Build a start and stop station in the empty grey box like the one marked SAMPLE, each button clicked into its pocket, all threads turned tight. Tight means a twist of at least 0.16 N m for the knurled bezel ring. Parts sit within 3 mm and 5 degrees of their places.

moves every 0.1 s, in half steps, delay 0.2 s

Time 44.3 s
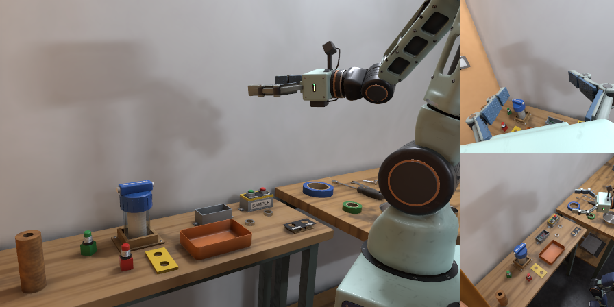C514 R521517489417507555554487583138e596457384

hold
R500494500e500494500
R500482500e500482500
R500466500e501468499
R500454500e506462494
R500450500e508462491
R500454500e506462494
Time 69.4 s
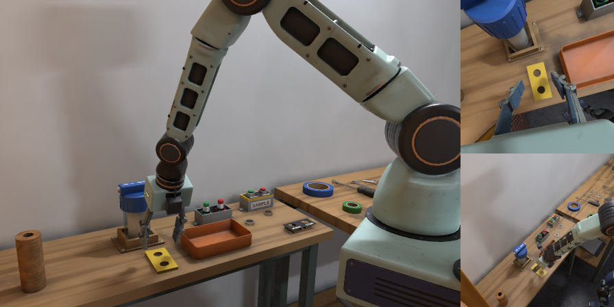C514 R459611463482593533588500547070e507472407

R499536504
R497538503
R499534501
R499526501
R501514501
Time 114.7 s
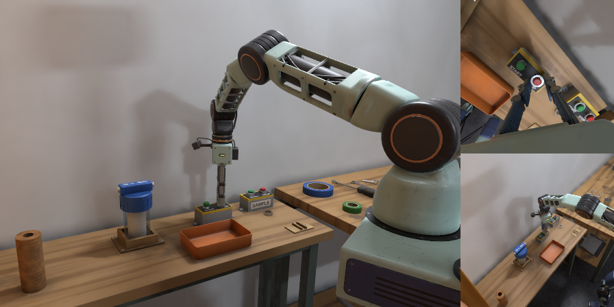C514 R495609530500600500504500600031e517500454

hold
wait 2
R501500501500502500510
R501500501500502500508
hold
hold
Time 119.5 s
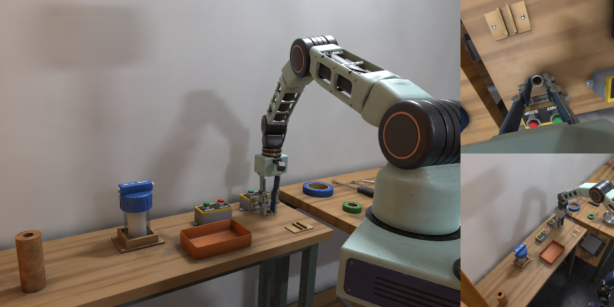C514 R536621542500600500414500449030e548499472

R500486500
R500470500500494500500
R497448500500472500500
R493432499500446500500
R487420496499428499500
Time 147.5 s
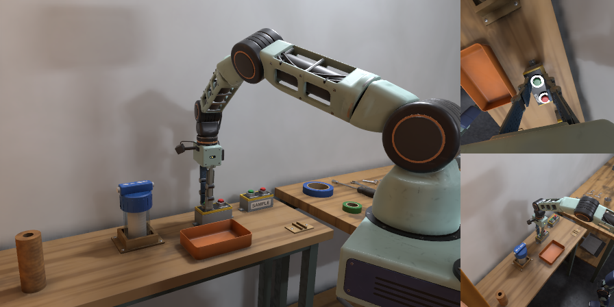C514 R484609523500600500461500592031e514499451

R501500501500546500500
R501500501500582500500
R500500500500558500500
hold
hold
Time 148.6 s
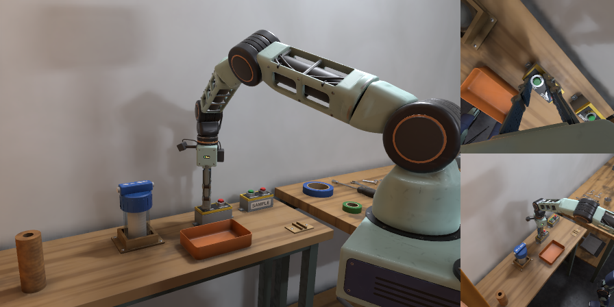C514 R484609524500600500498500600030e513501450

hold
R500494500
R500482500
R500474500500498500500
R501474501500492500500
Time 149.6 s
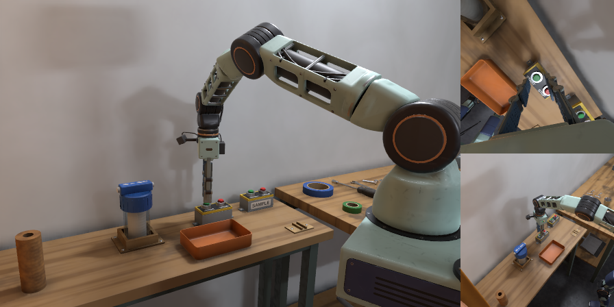C514 R485603524500600500470500595039e514497449

R509498506500400500500
R509498506500398500500
R509498506500400500500
R509498506500398500500
R509498506500400500500
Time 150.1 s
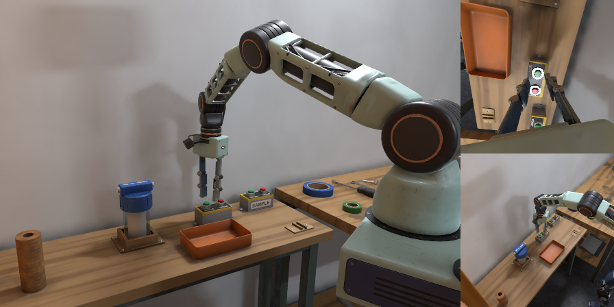C514 R487603525500600500405500532039e520494454

R509498506500408500500
R507498504500426500500
R504498504500446500500
R503500503500464500500
R501502501500480500500
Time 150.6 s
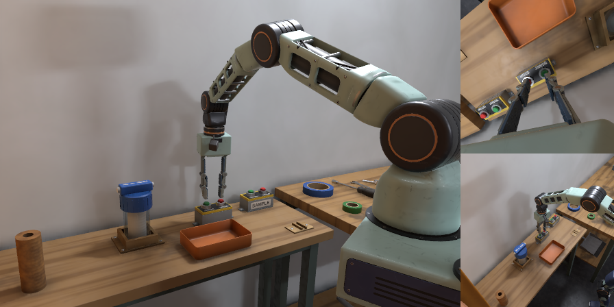C514 R489602527500600500410500457039e525492457

R501504499
R501508499
R500512500
R500514500
R500516500
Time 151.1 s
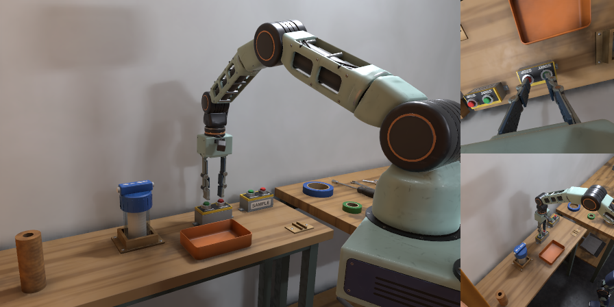C514 R490603527500600500414500449039e526493458

R500514500
R500508500
hold
hold
R500514500
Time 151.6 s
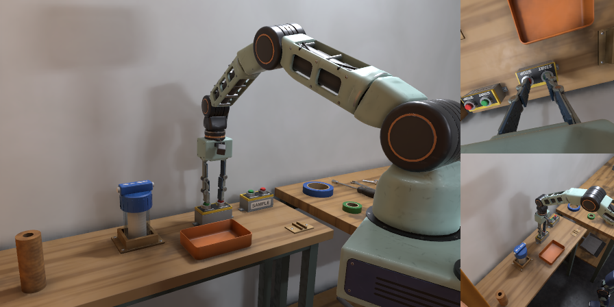C514 R490605527500600500414500449039e526494458

R500522500
R500528500
R500534500
hold
hold
hold
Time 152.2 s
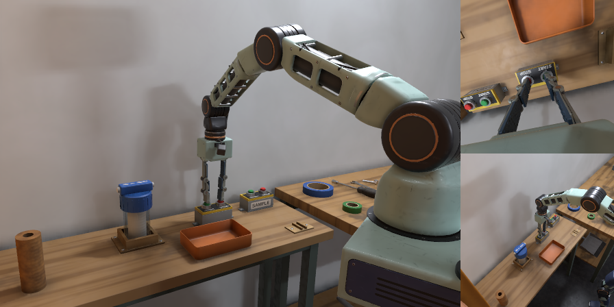C514 R490606527500600500414500449038e526495459

R499520499
R499502499
R500468500
R501428499500500500540
R503396494501500501540
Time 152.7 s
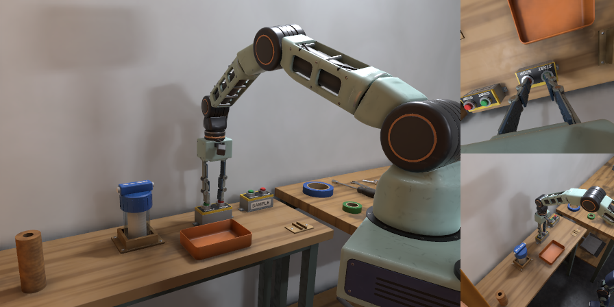C514 R490605527500600499414500449039e526493458

R506394489500500500540
R511396480500500500540
R518406470499500499540
R524440462499500499540
R524478462499500499540
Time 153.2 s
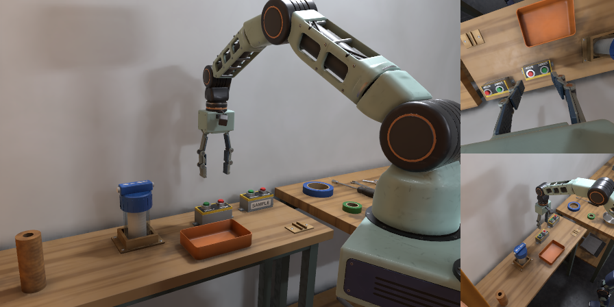C514 R491578524499600501414500449084e531475449

R517508472499500499533
R508520486
R504516496
hold
R500500500
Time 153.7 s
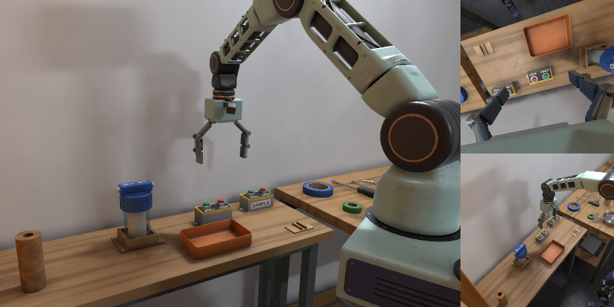C514 R496576516500600500414500449138e533469445

hold
hold
hold
hold
hold
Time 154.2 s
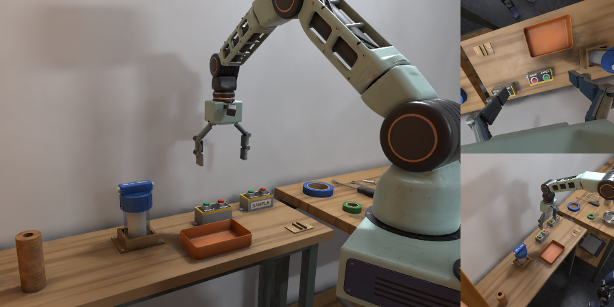C514 R496576516500600500414500449138e533469445

hold
hold
hold
hold
hold
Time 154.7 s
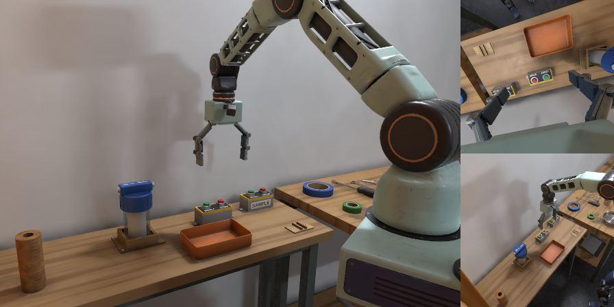C514 R496576516500600500414500449138e533469445

done
